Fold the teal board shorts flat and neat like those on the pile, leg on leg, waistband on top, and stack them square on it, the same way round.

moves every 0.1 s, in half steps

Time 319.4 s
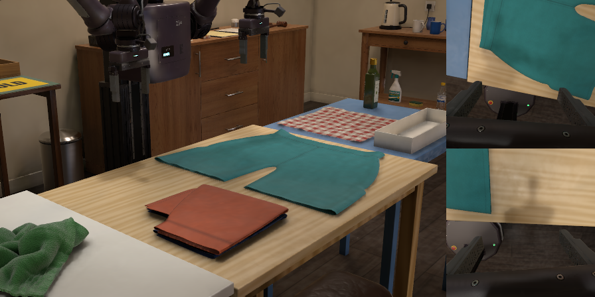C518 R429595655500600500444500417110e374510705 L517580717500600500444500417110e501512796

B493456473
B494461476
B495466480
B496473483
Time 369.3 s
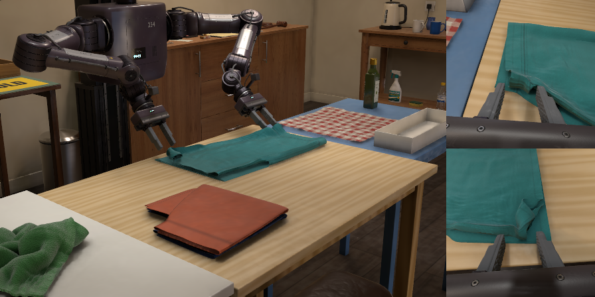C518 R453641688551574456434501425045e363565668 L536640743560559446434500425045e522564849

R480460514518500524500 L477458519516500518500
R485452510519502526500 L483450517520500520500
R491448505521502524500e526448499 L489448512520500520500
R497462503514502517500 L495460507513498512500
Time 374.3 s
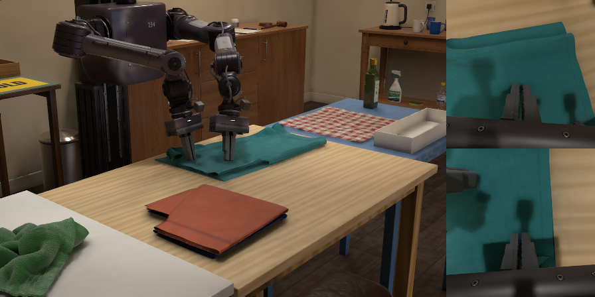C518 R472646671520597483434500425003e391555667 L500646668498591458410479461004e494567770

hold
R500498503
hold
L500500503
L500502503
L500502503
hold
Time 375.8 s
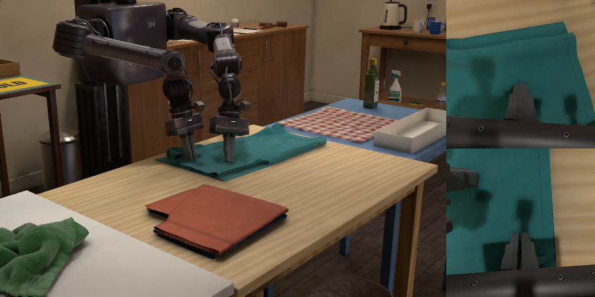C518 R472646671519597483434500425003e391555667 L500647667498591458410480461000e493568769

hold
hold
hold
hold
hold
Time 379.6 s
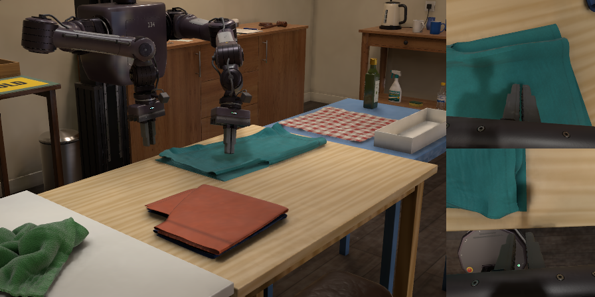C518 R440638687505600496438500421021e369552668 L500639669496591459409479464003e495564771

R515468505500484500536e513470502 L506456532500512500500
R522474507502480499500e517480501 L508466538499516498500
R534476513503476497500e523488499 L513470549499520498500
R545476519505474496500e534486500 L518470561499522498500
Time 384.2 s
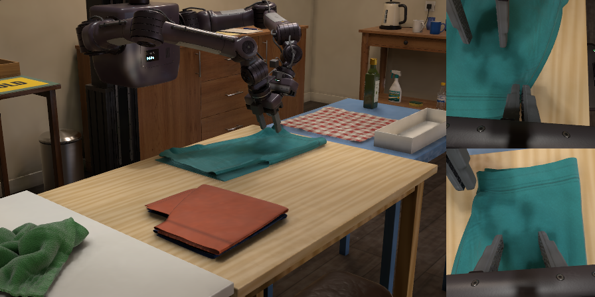C518 R536634709527591531575500433050e442549677 L537629735466586463425499566003e534554833

B518499500
B506500500
hold
hold
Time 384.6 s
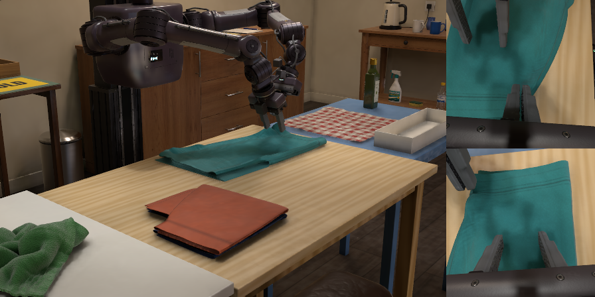C518 R537633708528591530575499434050e445548673 L538628734467586462425500566003e537554831

hold
hold
hold
hold
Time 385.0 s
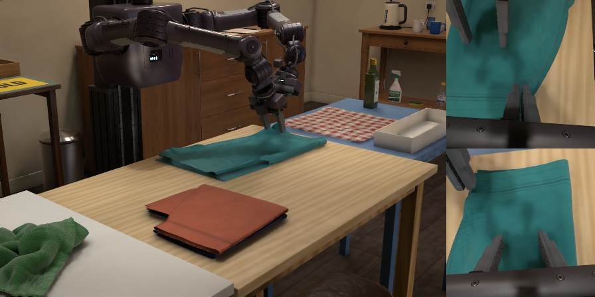C518 R538633708528591531575500433050e445549674 L538629733466586462425499566003e537554831

hold
hold
hold
R500508503
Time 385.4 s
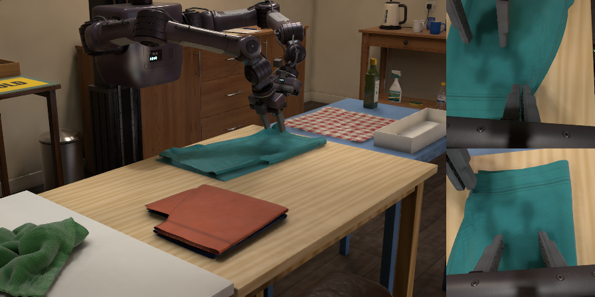C518 R538633708528591531575499433050e445549674 L538628734467586462425500566003e537554831

R501518504
R504524507
R505528509502500499500
R505530509
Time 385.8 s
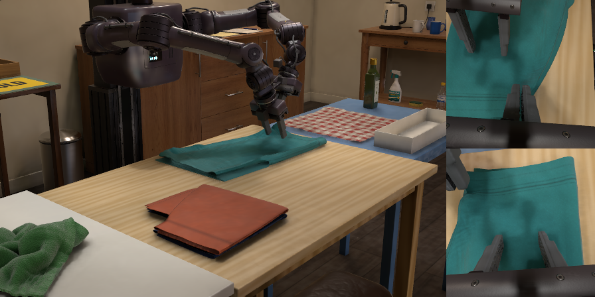C518 R539638709528591531575500434050e447552675 L538628734467586462425500566003e537554831

R504528507
R502524509
R502520506
hold
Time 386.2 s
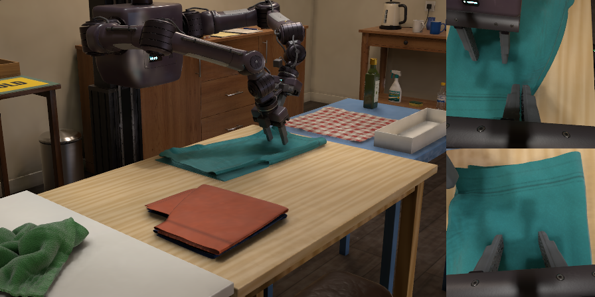C518 R540645711528591531575500434050e449556676 L538628734467586462425500566003e537554831

hold
R497498500
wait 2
R498500501
R498504501
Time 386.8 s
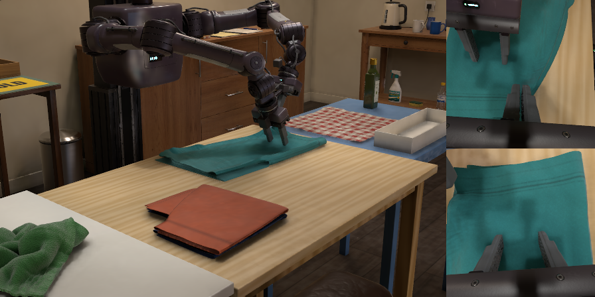C518 R540645711528591531575500434050e449556677 L538628734467586462425500566003e537554831

R498504501
R498504501
R498504501
R498506501
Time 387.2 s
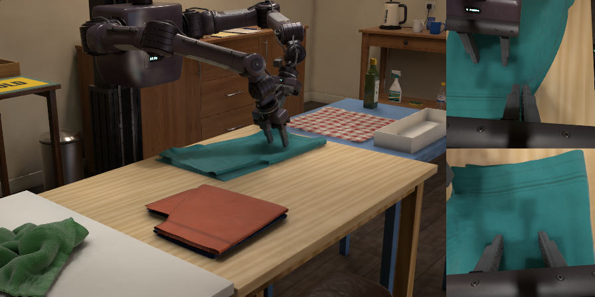C518 R541646712528591531575500434050e450557677 L538628734467586462425500566003e537554831

R500506503
R500506503
R498504504
R497506503
hold
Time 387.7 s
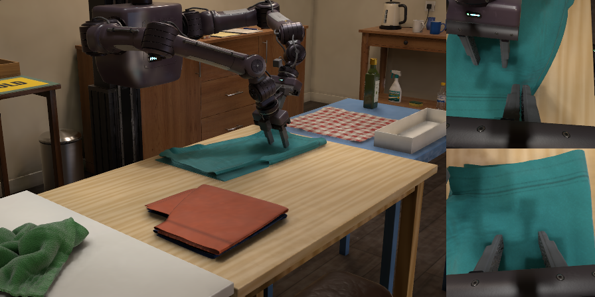C518 R541647712528591531575500433050e451558678 L538628734467586462425500566003e537554831

R497506503
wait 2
L499506496
L499512493
L501516492
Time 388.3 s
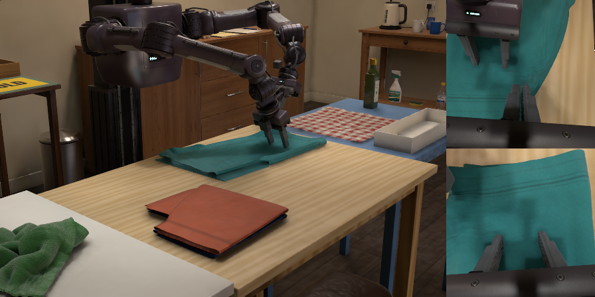C518 R541647712528591531575500433050e451558678 L538630733467586462425500566003e538554830

L501516492
L501518492
L500520494
R497504503 L499522496
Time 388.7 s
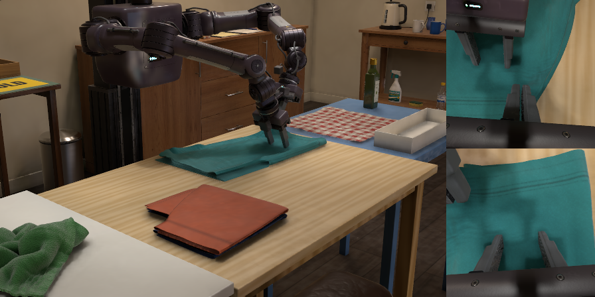C518 R541647712528591531575500433050e451558678 L539634731467586462425500566003e538556828

L499524496
L499526498
L498530501502502499500
L498530504
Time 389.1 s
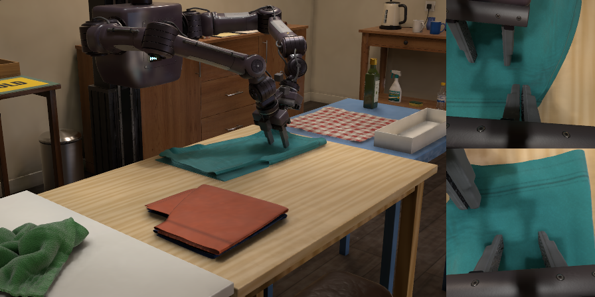C518 R541647712528591531575500433050e451558678 L539640731467587463425499566003e539559826

L495528507
L496518514
L500506521
L502500530
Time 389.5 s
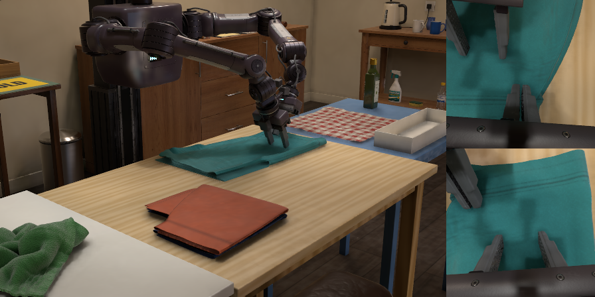C518 R541647712528591531575500433050e451558678 L539645734467587463425500567003e538560828

L506500537
L507500539
L508498538
L510498533
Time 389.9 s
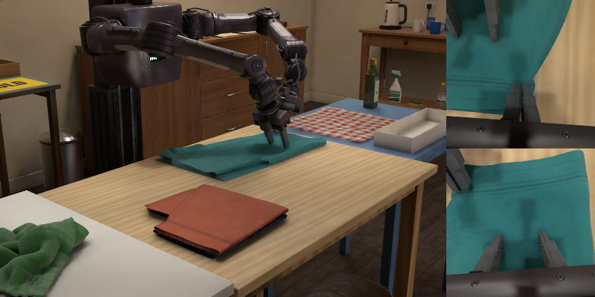C518 R541647712528591531575500433050e451558678 L540645741467587463425500566003e537560835

L510498533e497492521
L510498533
L510498533
L509498532
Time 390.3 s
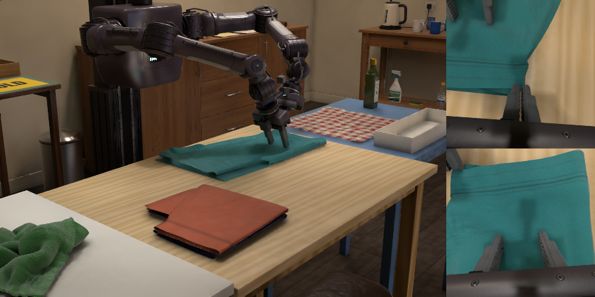C518 R541647712528591531575500433050e451558678 L543645749467587463425500567003e535559840

L510496531
L513494528
L514492525
L514490520
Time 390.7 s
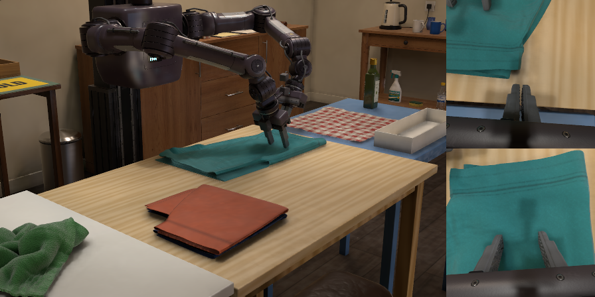C518 R541647712528591531575500433050e451558678 L546644756467587463425500567003e534559844

L514486517
L513484512
L512482511
L512480508
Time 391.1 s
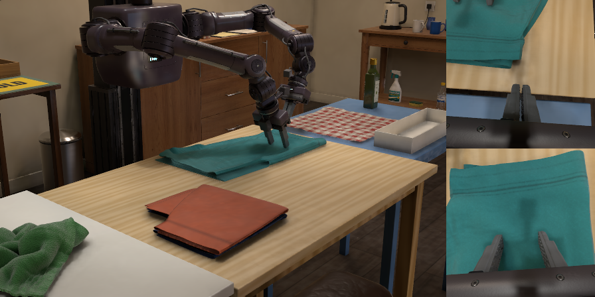C518 R541647712528591531575500433050e451558678 L550641759467587463425500567003e533558846

L514480507
L511480504
L510480502
L510480502
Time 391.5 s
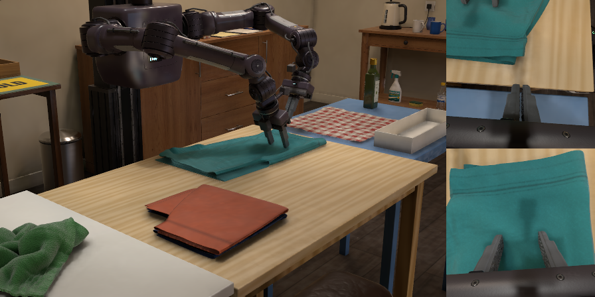C518 R541647712528591531575500433050e451558678 L553637760467587463425500566003e533557846

L508482501
L503490500
L499496498
hold
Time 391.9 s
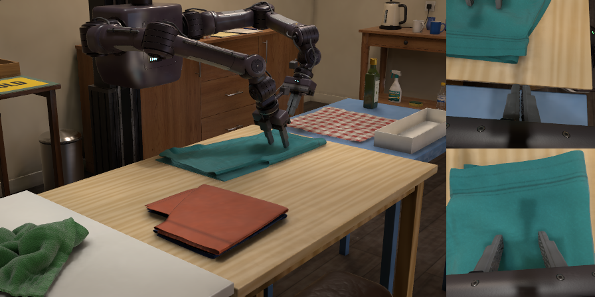C518 R541647712528591531575500433050e451558678 L554634760467587463425500567003e533556845

hold
L501496502500494503540
L505492503499488508540
L508490503499486511540
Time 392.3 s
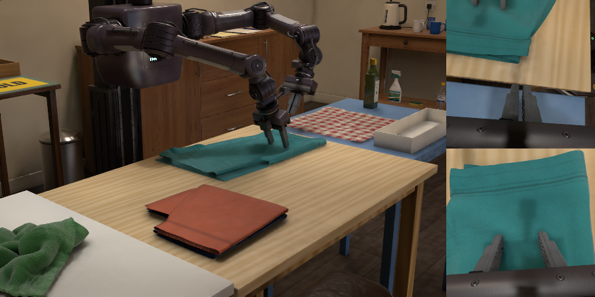C518 R541647712528591531575500433050e451558678 L555633760465585461422497562012e533556846

L508492501499486511540
L508492501500484513540
L510490502500482513536
L510488502499482514500
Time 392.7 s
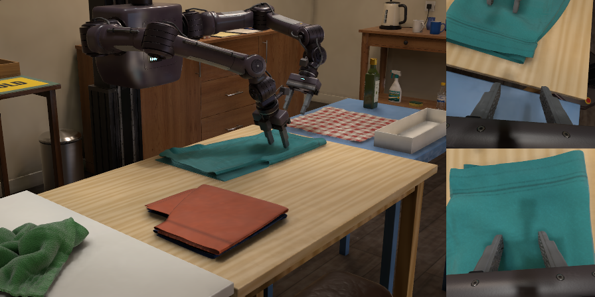C518 R541647712528591531575500433050e451558678 L558632761463582457416490553057e533557846

L510490502500480516500e503498497
L513490502501478517500
L513490500500478518500
L512492498500478518500
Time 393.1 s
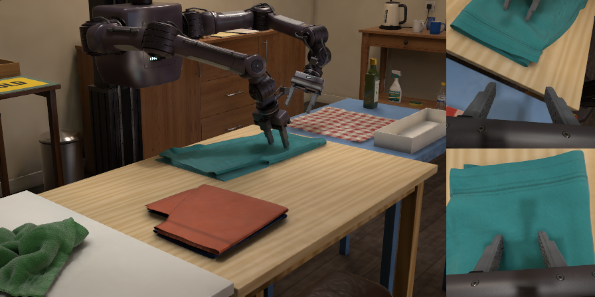C518 R541647712528591531575500433050e451558678 L561630761459576450410477537070e533558846

L513492500500476518500
L512492498500474518500
L512494498500474521500
L512494495500474521500
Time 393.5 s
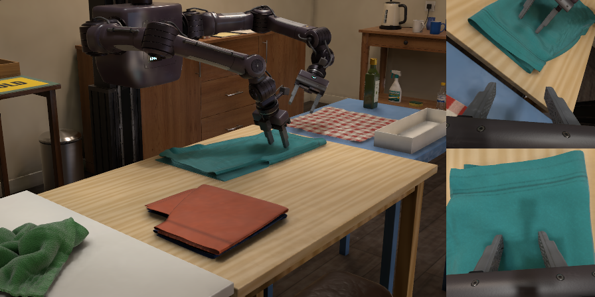C518 R541647712528591531575500433050e451558678 L564629761458570442409462520070e533560847

L512494492500474521500
L510496494501476523500
L509498492501478526500
L511498491502478527500
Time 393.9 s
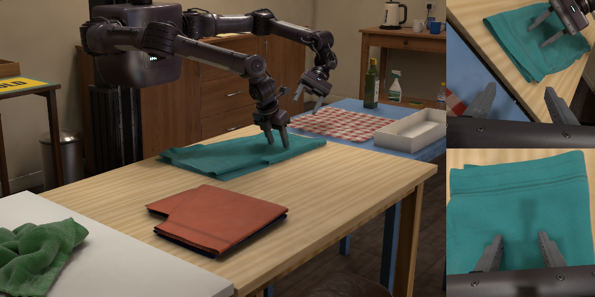C518 R541647712528591531575500433050e451558678 L567628759458563435415448505070e533563847

L511500491502480527500
L509502489502480527500
L508502491502480527500
L507504489502480527500
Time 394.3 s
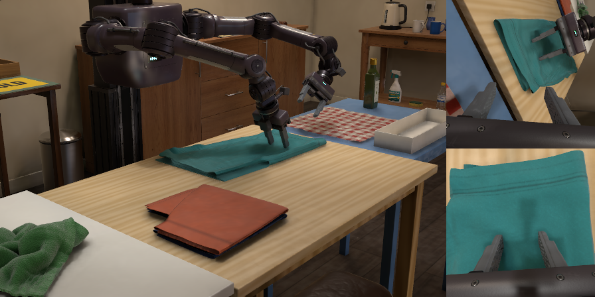C518 R541647712528591531575500433050e451558678 L570629757455554429430429490070e534566844

L508506488502480527500
L508506488502480524500
L507508489502480524500
L504508489502482524500
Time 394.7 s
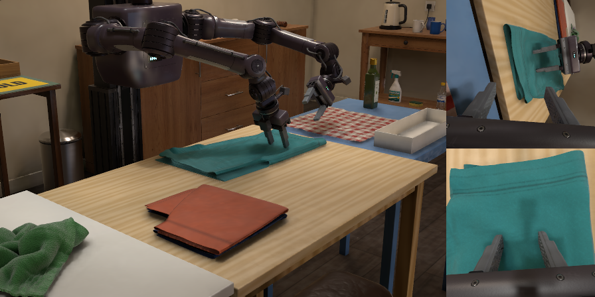C518 R541647712528591531575500433050e451558678 L572631754456547423448417479070e534571843

L501510489501484523500
L501510489503484521500
L501510489501484520500
L499510490500484518500
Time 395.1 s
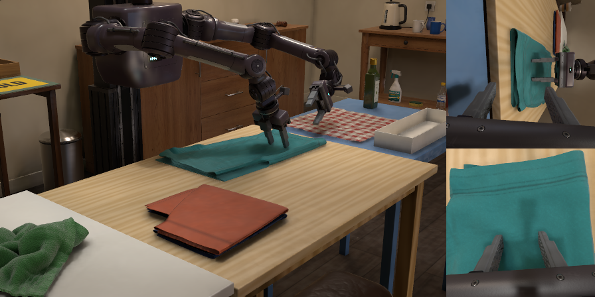C518 R541647712528591531575500433050e451558678 L573633752459541419465410473070e533576842

L497512490501486517500
L492514488497490515500
L489518483495494512500
L486526480492498509500
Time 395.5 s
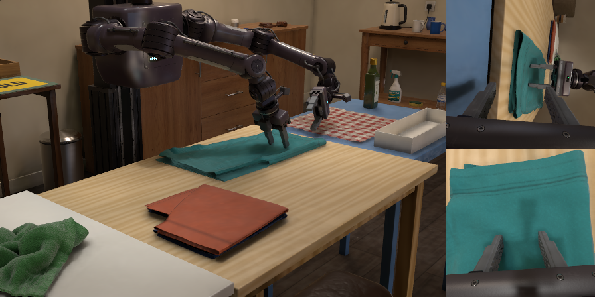C518 R541647712528591531575500433050e451558678 L572637749460535415477407473070e532581843

L483528477491500508500
L489516483494500505500
hold
L497498500
hold
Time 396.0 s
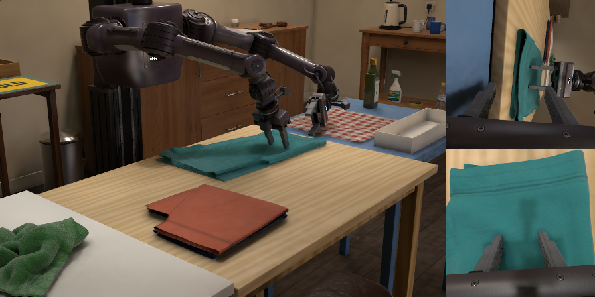C518 R541647712528591531575500433050e451558678 L570640746459530414480405477070e532585840

hold
L495500497
L493502495
L494504492
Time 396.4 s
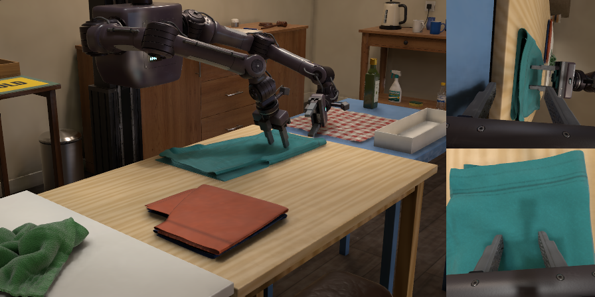C518 R541647712528591531575500433050e451558678 L570641746459530414480405476070e532585840

L492504491
L492504491
L492506491
L492506491
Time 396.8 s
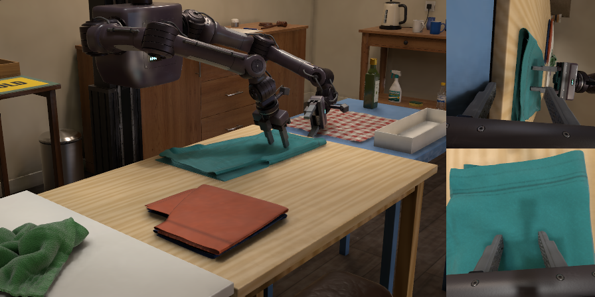C518 R541647712528591531575500433050e451558678 L569643743459530414480405477070e532586839

L492504494
L492504494
hold
hold
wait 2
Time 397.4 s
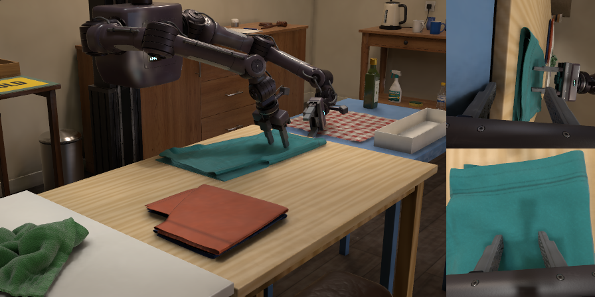C518 R541647712528591531575500433050e451558678 L568643743459530414480405477070e532587838

R501504504
R504504507
R503502510
R503502510
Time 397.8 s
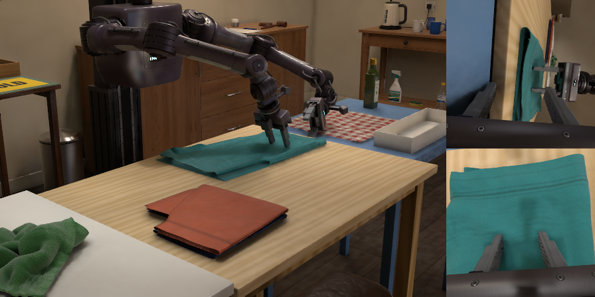C518 R542647713528591531575500433050e452558679 L568643742459530414480405477070e532587838

R505502512
R508500512
R509500513
R509498513
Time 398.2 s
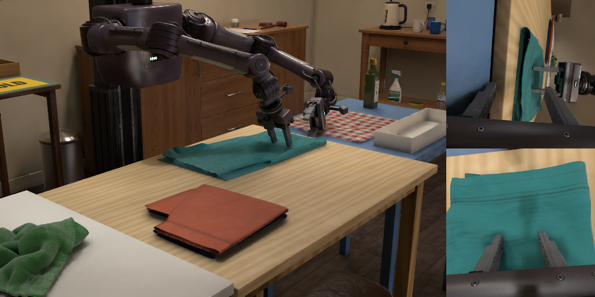C518 R544647715528591531575500433050e453558681 L568643742459530414480405476070e532587838

R507498515
R507498515
R509498513
R510498512502500499500
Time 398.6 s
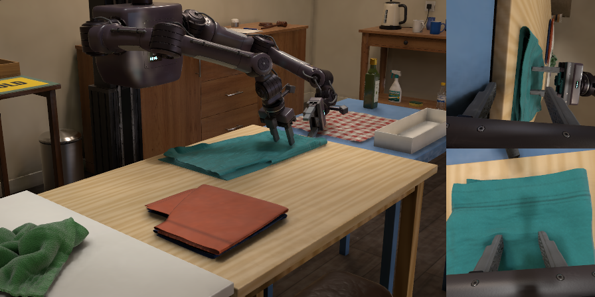C518 R547647718528591531575500433050e455559683 L568643742459530414480405477070e532587838

R509498513
R509500513
R508502512
R506500510
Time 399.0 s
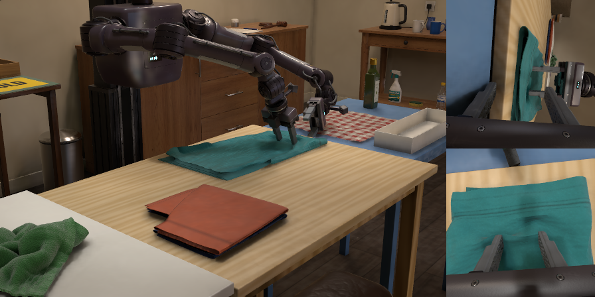C518 R549647721528591532575500433050e457560686 L568643742459530414480405477070e532587838

R505498509
R505498509
R504498507
R502498506
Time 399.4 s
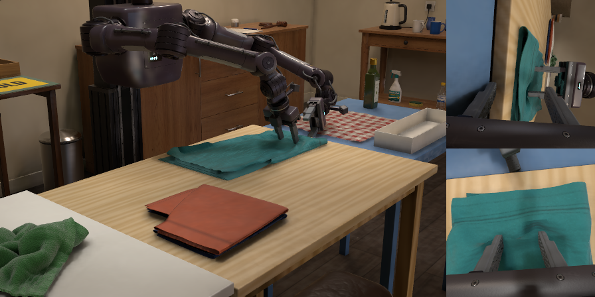C518 R550647722528591532575500433050e459560688 L568643743459530414480405477070e532587838

hold
hold
R497500500
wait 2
R497500500500498500500
R495502497
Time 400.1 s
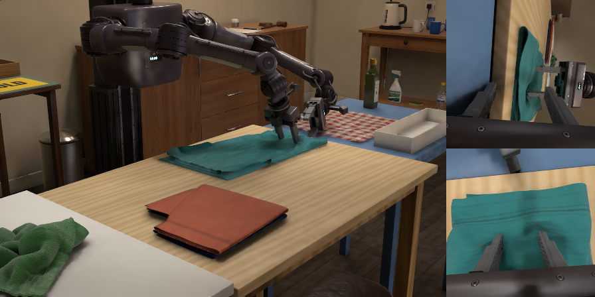C518 R551647723528591532575500434050e459560689 L568643742459530414480405476070e532587838

R492502494
R491502492
R487500490
R484500487
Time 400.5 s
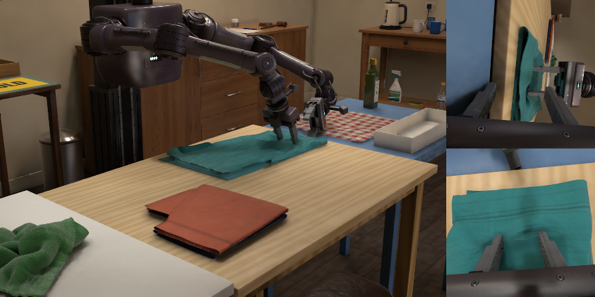C518 R549647721528591532575500434050e458560687 L568643743459530414480405477070e532587838

R484500485
R486500486
R486500486
R486500486
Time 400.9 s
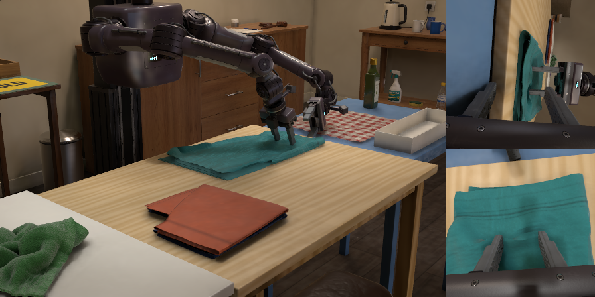C518 R547647718528591532575500434050e455560683 L568643743459530414480405477070e532587838

R486500486
R487500488
R489500491
R491498492
